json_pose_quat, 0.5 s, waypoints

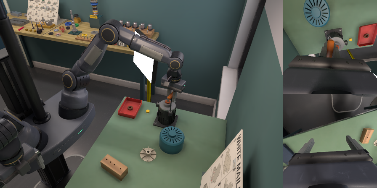R 318 -289 1081, 0 0 -100, 0 100 0, 110. L 529 386 1037, -1 0 -100, -100 4 1, 16. Camera 841 -414 1751, -41 66 -63, 85 52 0
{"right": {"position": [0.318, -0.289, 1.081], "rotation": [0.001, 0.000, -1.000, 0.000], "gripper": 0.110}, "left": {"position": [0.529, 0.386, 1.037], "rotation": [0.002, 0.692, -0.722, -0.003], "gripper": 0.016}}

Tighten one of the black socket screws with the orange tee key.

{"left": {"position": [0.530, 0.388, 1.035], "rotation": [0.002, 0.165, -0.986, 0.002], "gripper": 0.000}}
